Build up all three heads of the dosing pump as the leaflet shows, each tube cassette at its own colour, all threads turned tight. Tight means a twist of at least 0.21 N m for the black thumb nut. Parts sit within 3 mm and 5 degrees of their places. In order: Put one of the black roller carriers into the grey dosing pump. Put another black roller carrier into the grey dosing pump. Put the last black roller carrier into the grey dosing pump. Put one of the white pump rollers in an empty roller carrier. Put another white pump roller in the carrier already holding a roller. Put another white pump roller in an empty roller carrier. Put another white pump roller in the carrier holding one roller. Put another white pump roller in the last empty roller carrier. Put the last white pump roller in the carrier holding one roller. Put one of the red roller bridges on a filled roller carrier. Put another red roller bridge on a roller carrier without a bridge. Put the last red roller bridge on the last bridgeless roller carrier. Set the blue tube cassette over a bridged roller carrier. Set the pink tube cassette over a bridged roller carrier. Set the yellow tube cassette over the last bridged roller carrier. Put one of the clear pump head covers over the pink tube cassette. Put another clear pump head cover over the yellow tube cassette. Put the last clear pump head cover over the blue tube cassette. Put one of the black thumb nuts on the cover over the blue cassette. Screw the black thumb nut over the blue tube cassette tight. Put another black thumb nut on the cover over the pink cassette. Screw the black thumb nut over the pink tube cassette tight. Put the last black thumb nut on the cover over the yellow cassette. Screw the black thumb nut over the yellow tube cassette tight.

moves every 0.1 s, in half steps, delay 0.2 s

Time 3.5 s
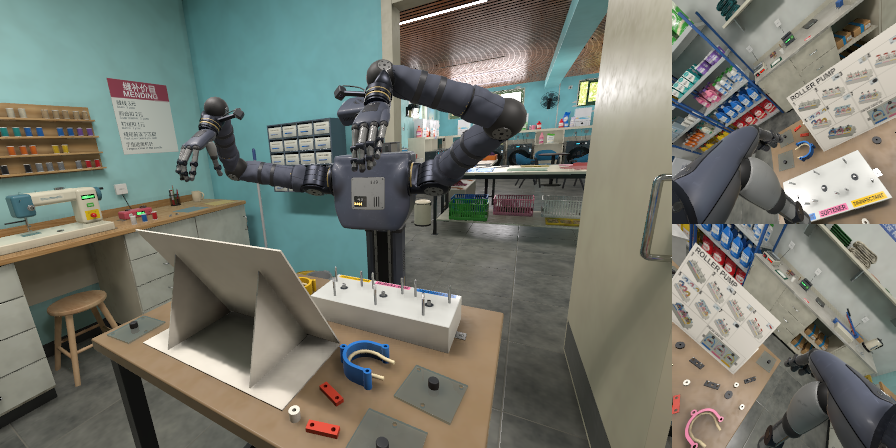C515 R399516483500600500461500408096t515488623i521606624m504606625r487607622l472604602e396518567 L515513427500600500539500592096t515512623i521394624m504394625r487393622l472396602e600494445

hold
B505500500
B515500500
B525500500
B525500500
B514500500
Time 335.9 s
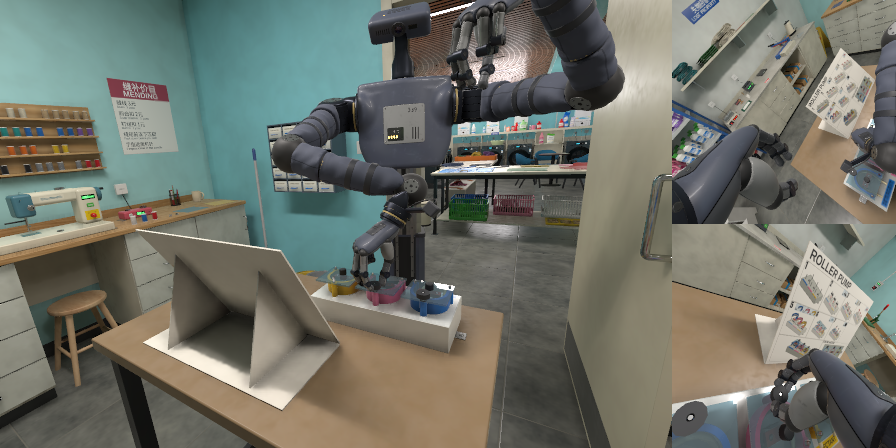C515 R515577408499600500402499482017t516530624i525562626m507562625r490542556l478541551e474509449 L556480383500600500587500549025t515473624i524433625m506434625r490460566l479461559e632481421

R500500500500518500500
hold
hold
Rt502526491i497486495m499487495r500501500
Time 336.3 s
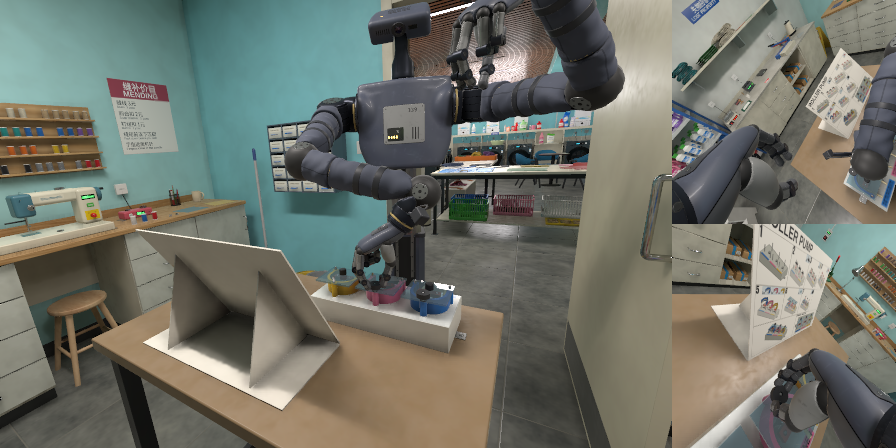C515 R515577408499600500401499513017t516530624i525562626m507562625r490542556l478541551e477510448 L555480383500600500587500549025t515473624i524433625m506434625r490460566l479461559e632481421

Rt500509498i499495499m500496499
Rt500499500i500501500m500501500r500499500
Rt500498500i500502500m500502500r500499500
Rt500497500i500503500m500503500
Rt500497500i500504500m500504500
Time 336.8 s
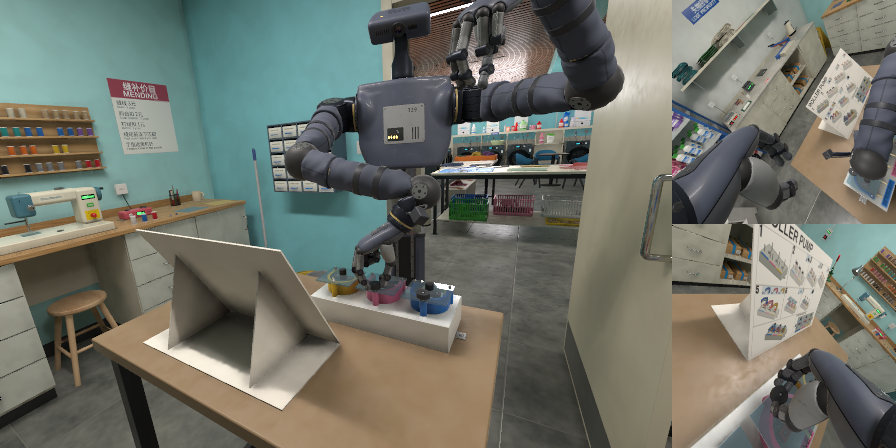C515 R515577408499600500401499513021t516528624i526563626m506563626r490542556l478541551e477510448 L555480383500600500587500549025t515473624i524433625m506434625r490460566l479461559e632481421

Rt500492499i500510499m500510499r500500503l500499504
Rt500495500i499508499r500499504l500499503
Rt499497500i498505500m500505500r500499508l501498506
Rl500500503
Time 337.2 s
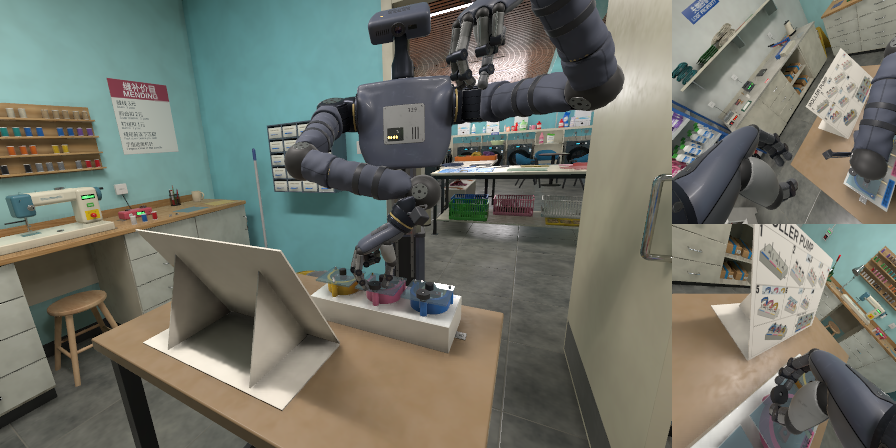C515 R515577408499600500401499513036t516521624i525572625m506572625r490541559l478541553e477510448 L555480383500600500587500549025t515473624i524433625m506434625r490460566l479461559e632481421

R498498501500492500500i499499500m500499500l500500503
R500498500500456500500r500500502l500500502
R500500500500418500500e456470503
R499500503500398500500r500500501l501499502
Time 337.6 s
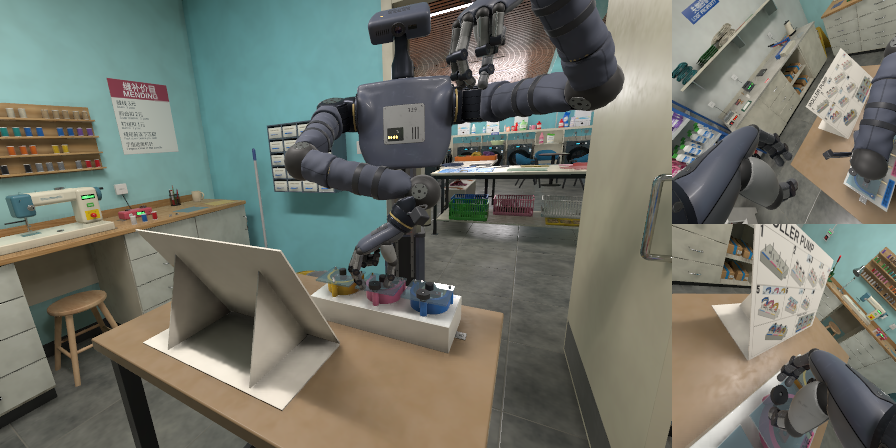C515 R515577408499600500400499499037t515521624i524572625m506573625r490541565l478540557e475509448 L555480383500600500587500549025t515473624i524433625m506434625r490460566l479461559e632481421

R499500503499396498500e435454510
R501500502499396498500
R500498500500396500500e430452522
R500498500500396500500
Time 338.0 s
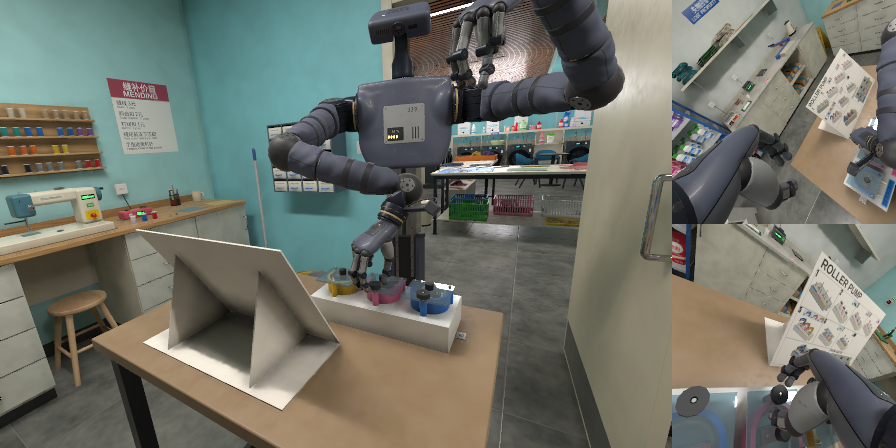C515 R515577408500600500428500430036t515521624i524572625m506573625r490541566l479539559e462500450 L555480383500600500587500549025t515473624i524433625m506434625r490460566l479461559e632482421

R500500500500396500500e433450532
R498500501500394500500
R498498501499402498500e452448529
R499498498499440498500
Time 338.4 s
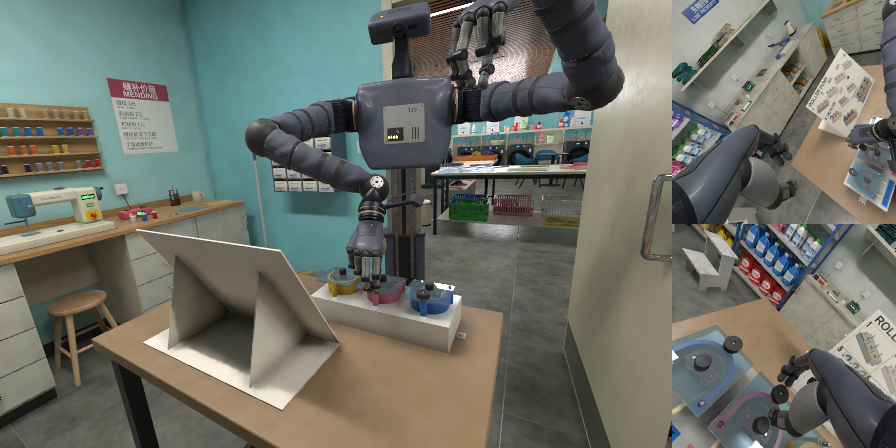C515 R515577409499600500489500401036t515521624i524572625m506573625r490541566l479539559e448490457 L555480383500600500587500549025t515473624i524433625m506434625r490460566l479461559e632481421

R499498498499478498500
R501500497
Rt500504500i500497500m500496500
Ri500496500m500495500
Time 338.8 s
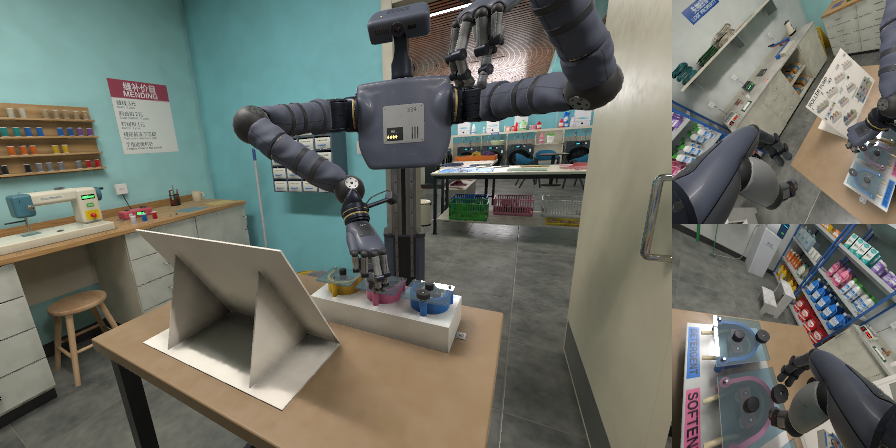C515 R515577409500600499526499403036t515521624i524572625m506573625r490541566l479539559e445486459 L555480383500600500587500549025t515473624i524433625m506434625r490460566l479461559e632481421

Rt500504500i500496500
Rt500504500i500496500m500495500
Rt500504500i500496500m500495500
Ri500496500m500495500
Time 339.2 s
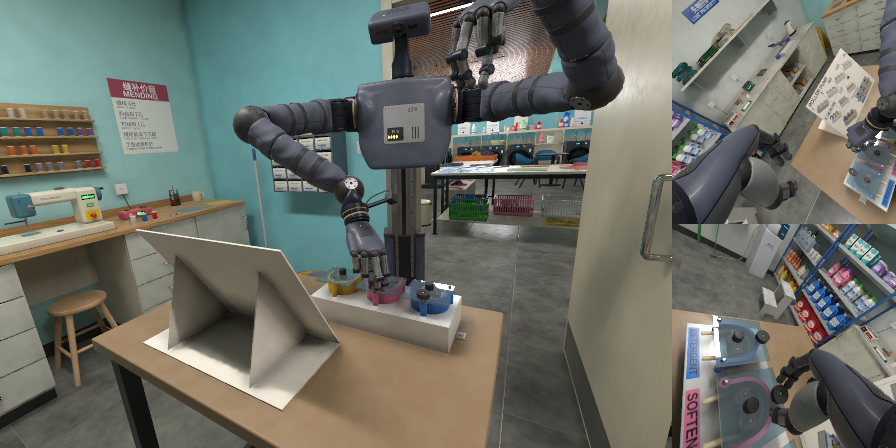C515 R515577408500600499526499403028t515525624i524568625m506568625r490541566l479539559e445486459 L555480383500600500587500549025t515473624i524433625m506434625r490460566l479461559e632481421

Rt500504500i500496500m500495500
Rt500499500i500496500m500501500
Rt501507498i500498499m500497498
Rt502521493i499492497m499490495r500500498l500501498
Rt503531488i498487495m499485493r500500497
Rt503528489l501500497
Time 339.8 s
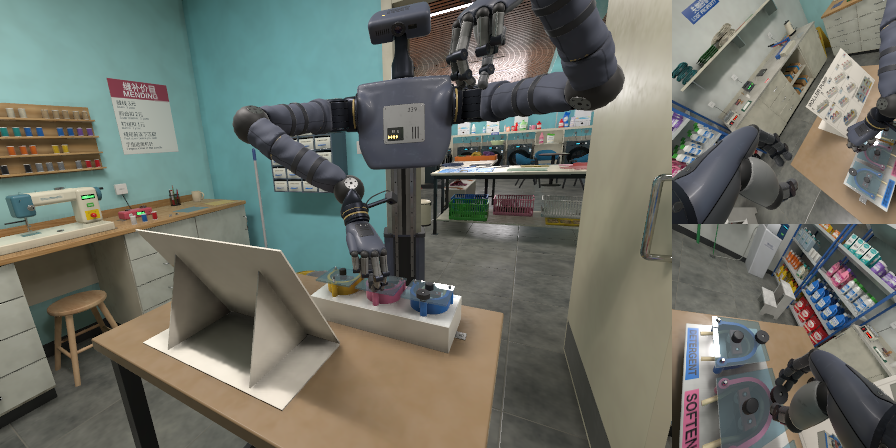C515 R515577408500600499526499403020t515529624i524564625m506564625r490541565l479539558e445486459 L555480383500600500587500549025t515473624i524433625m506434625r490460566l479461559e632481421

R500500500500506500500i498487496r500500497l501501498
R500500500500536500500t502524492i498488496m500487495r500500497l501501498
R500498500500568500500t501522493i498489497m500488496l500500498e525534484
R500500500500584500500r500500497l500500498
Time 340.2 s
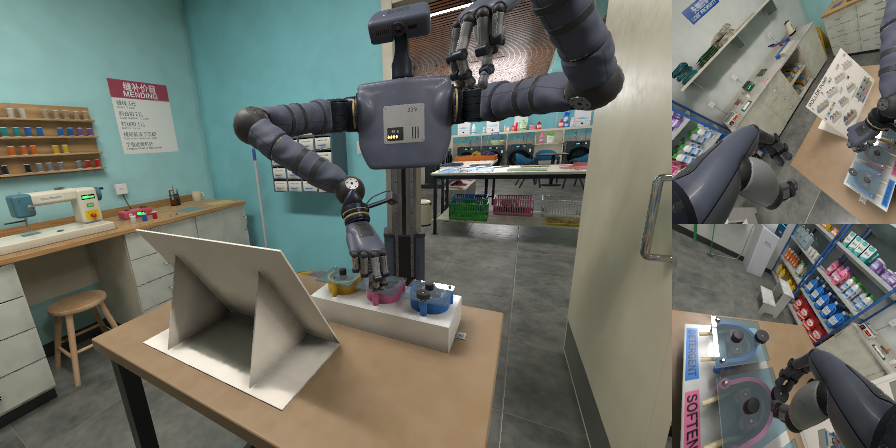C515 R515577408500600499515499401019t516530624i524563625m506564625r490541562l479540556e446488458 L555480383500600500587500549025t515473624i524433625m506434625r490460566l479461559e632481421

R500500500500588500500t502525491i498488496m500486494l500500498e551542472
R500500500500588500500t502524491i498489496m500487494r499500497l500500498
R500500500501582502500t503528489i498487495m499485493l500501498e556534474
R498500501501552502500t504531487i497486495m498484493r500501498
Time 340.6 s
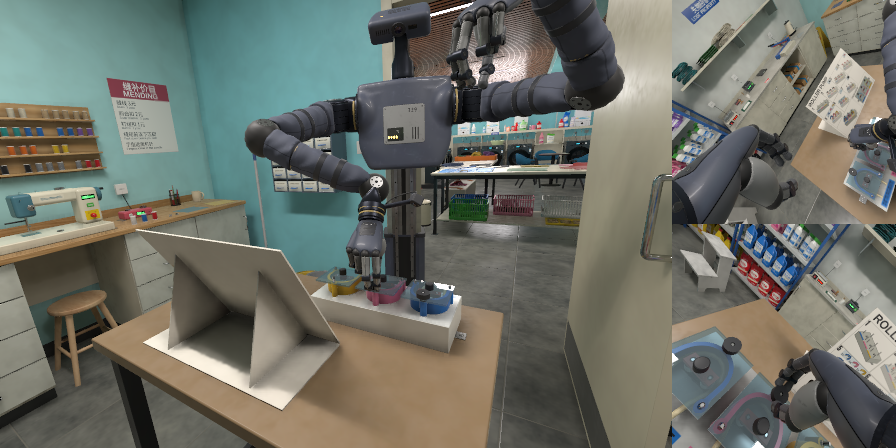C515 R515577408500600499453499412019t515529624i524562625m507564625r490540559l479540553e456497453 L555480383500600500587500549025t515473624i524433625m506434625r490460566l479461559e632481421

Rt504529488i498487495l500501498
Rt503523492i498491497m500488495r500501499
R496500502500500500500t503522492r499501499
R498500501500506500500t503526490i498488496m500486494
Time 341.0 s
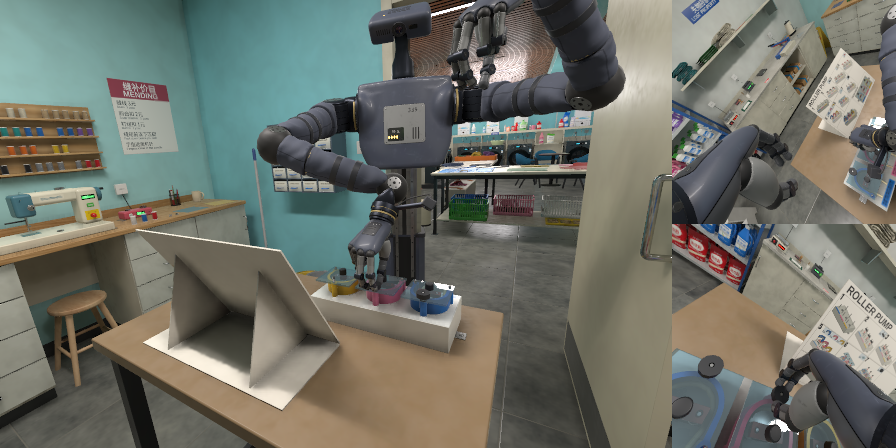C515 R515577408500600499434499425019t515529624i524563625m506563625r490541557l478542551e460499451 L556480383500600500587500549025t515473624i524433625m506434625r490460566l479461559e632481421

R498500501500536500500t503529488i498486495m499485493r500502499
R498500501500568500500t503532486i498485494m499483492e543528488
R498500501500584500500
R498500501500588500500t502529488i497487495m500485493
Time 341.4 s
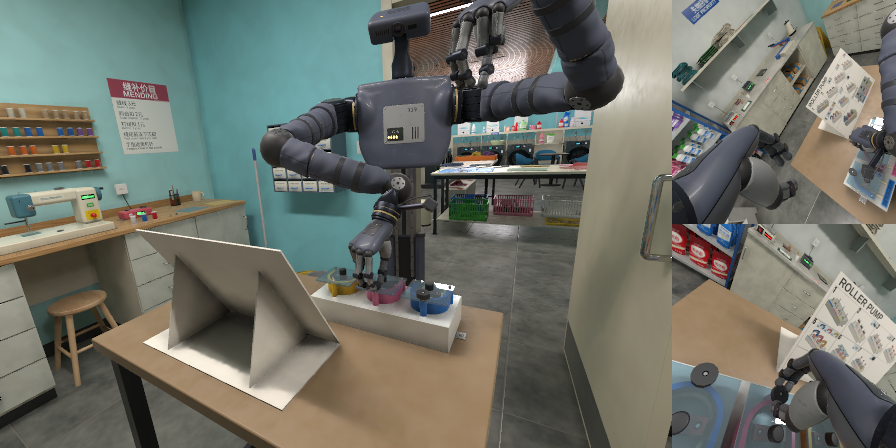C515 R515577408500600499417500444018t515530624i524562625m505563625r490543556l478542551e465503450 L555480383500600500587500549025t515473624i524433625m506434625r490460566l479461559e632481421

R498500501502588499500t502522492i498491497m500488495e551530493
R498500501500582500500
R499500503500550500500
R499498503500518500500t503523492i498491497
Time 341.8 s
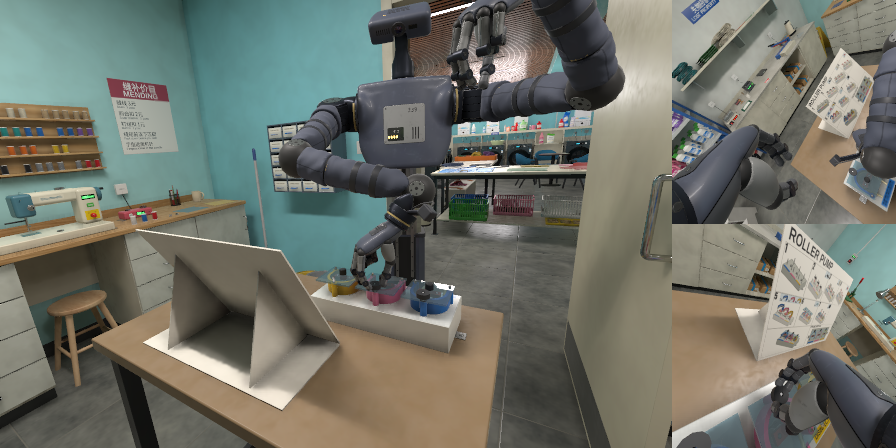C515 R515577408500600500400500510019t515529624i524562625m506563625r490543556l478542550e476510448 L555480383500600500587500549025t515473624i524433625m506434625r490460566l479461559e632481421

Rt503527490i498489496m500487494
Rt504530488i497487495m499485493
Rt503524492i498490497m499488495
Rt501508498i499497499m500496499
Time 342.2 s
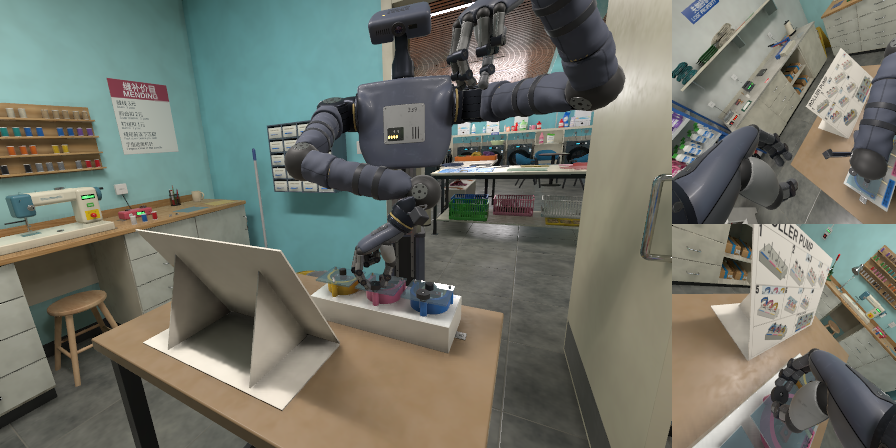C515 R515577408500600500401500513018t515529624i524562625m506563625r490543556l478542550e477511448 L555480383500600500587500549025t515473624i524433625m506434625r490460566l479461559e632481421

Rt500499500i500501500m500501500
Rt500498500i500502500m500502500
Rt500497500i500503500m500503500
Rt500497500i500504500m500504500
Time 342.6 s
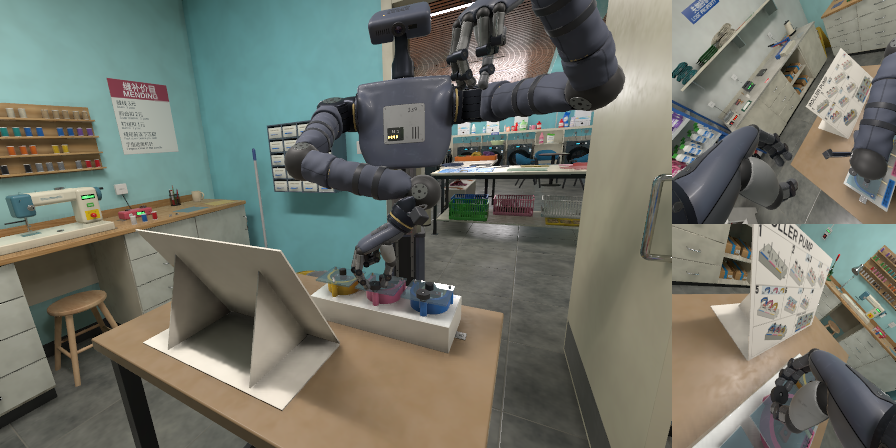C515 R515577408500600500401500513023t515526624i524564625m506565625r490543556l478542550e477511448 L555480383500600500587500549025t515473624i524433625m506434625r490460566l479461559e632481421

R500500500t500494500i500507500m500507500r500498504l501498502
Rt500496500l500498505
Rr500498507l500499504
Rr500500504l500499506
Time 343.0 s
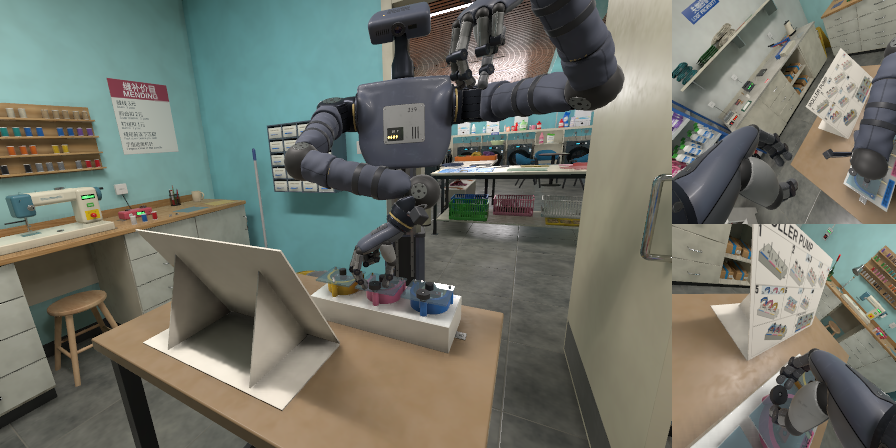C515 R515577409500600500401500513034t515522624i524570625m506571625r490541558l479540553e477511448 L555480383500600500587500549025t515473624i524433625m506434625r490460566l479461559e632481421

Rr500500502
Rr500500502l501499504
hold
Rr500500502
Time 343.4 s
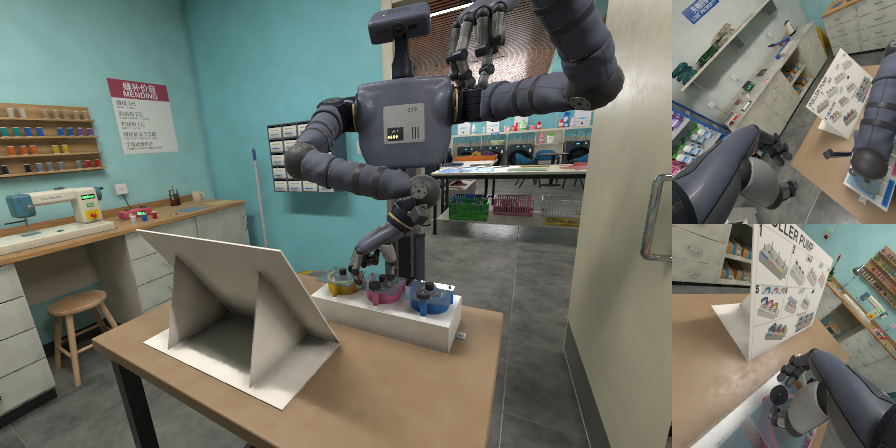C515 R515577408500600500401500513036t515521624i524572625m506572625r490541564l479539559e477511448 L555480383500600500587500549025t515473624i524433625m506434625r490460566l479461559e632481421

Rr500500502
R500500500500492500500
R500500500500456500500r500499501
R500500500500418500500
R498498501500400500500e441456505
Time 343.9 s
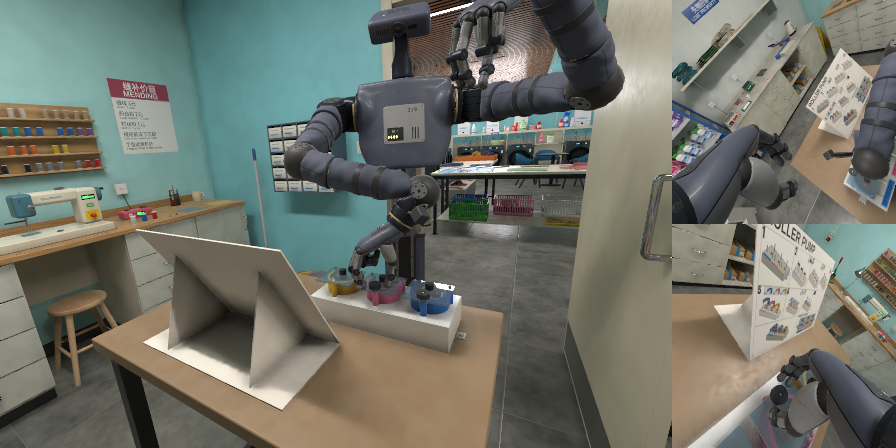C515 R515577408500600500400500491036t515521624i524572625m506572625r490540566l479539559e475510449 L556480383500600500587500549025t515473624i524433625m506434625r490460566l479461559e632481421

R499498503500396500500
R499500503500396500500
R501500502500396500500e428452523
R500500500500394500500
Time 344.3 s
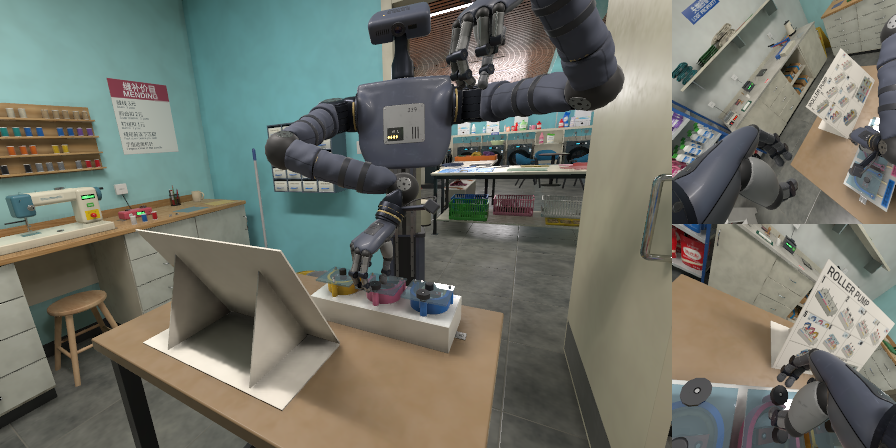C515 R515577409499600500435500424036t515521624i524572625m506572625r490540566l479539559e462501451 L555480383500600500587500549025t515473624i524433625m506434625r490460566l479461559e632481421

R500500500500394500500e431450533
R498500501499396498500
R500498500501404497500e452450529
R499498498499438498500
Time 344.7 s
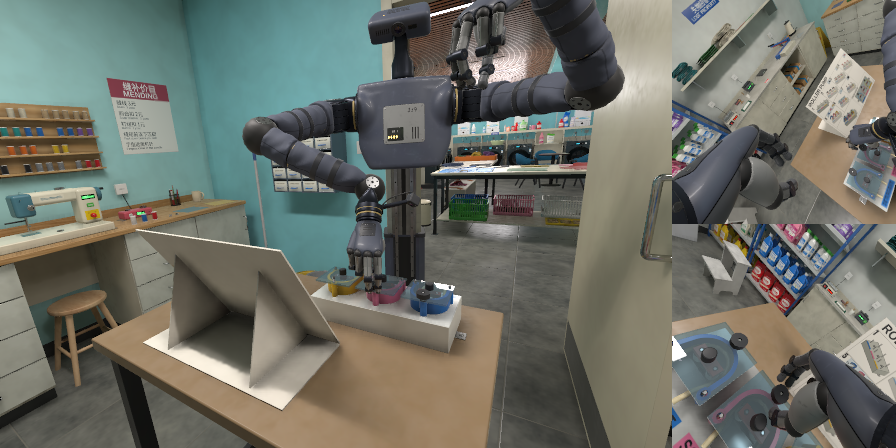C515 R515577409499600500499500400036t515521624i524572625m506572625r490540566l479539559e448491457 L555480383500600500587500549025t515473624i524433625m506434625r490460566l479461559e632481421

hold
hold
Rt500504500i500497500m500496500
R500500500t500505500m500495500
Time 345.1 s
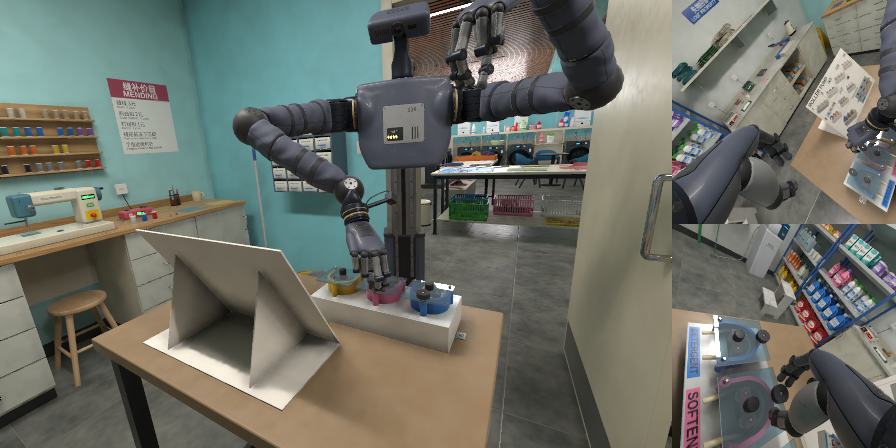C515 R515577408500600499526499403036t515521624i524572625m506572625r490540566l479539559e445486459 L555480383500600500587500549025t515473624i524433625m506434625r490460566l479461559e632481421

Ri500497500
Rt500504500i500497500m500495500
Rt500503500i500497500m500495500
Rt500503500i500497500
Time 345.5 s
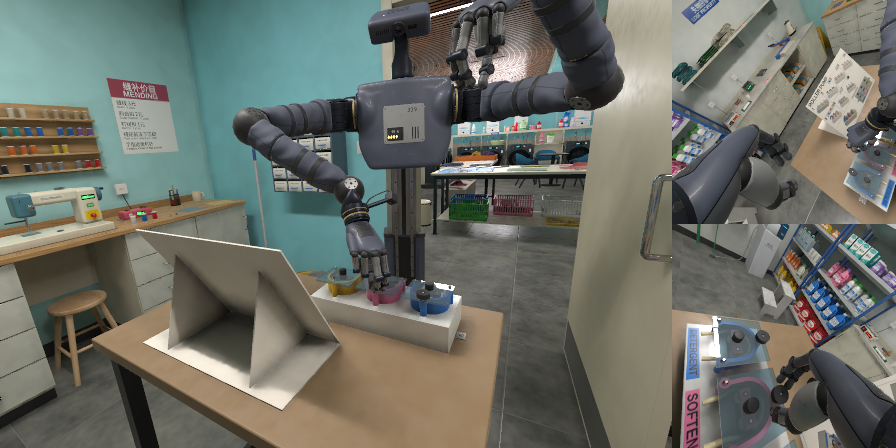C515 R515577408500600499525499403027t515526624i524568625m506567625r490540566l479539559e445487459 L555480383500600500587500549025t515473624i524433625m506434625r490460566l479461559e632481421

Rt500504500i500497501m501500500
Rt500499500i500497501
Ri500496500
Rt501507499i499497499m500495499
